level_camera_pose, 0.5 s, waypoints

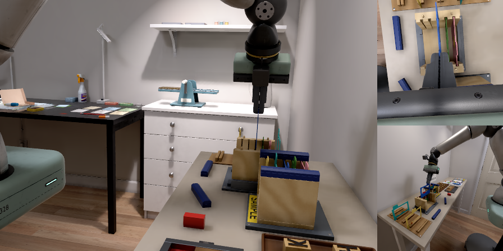R 160 97 728, 10 91 41, 98 -1 -21, 0. Base. Camera 286, 1 19 98, 100 -3 0
R540524432510591541598499479000 B500500500

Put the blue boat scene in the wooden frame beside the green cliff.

R540540432
